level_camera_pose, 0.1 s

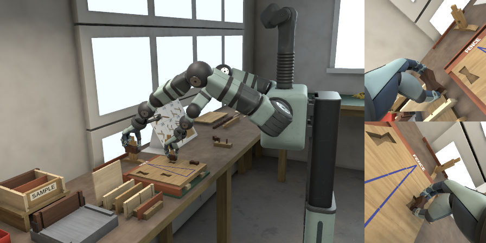R -68 556 1456, 9 100 3, -87 6 49, 28, tips 13 19 105, 20 59 105, 5 59 105, -9 36 46. L -229 438 1272, -1 100 0, 86 1 -51, 52, tips 13 -9 105, 20 -73 105, 5 -73 105, -9 -36 46. Base. Camera 642, -1 25 97, 100 4 0
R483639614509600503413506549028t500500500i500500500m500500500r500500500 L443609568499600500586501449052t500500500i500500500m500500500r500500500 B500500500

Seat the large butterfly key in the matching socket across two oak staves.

R483641614514599505414510550013t502530489i498485496m500486494 L443609568499600500586501449037t501468492i499516498m500517497
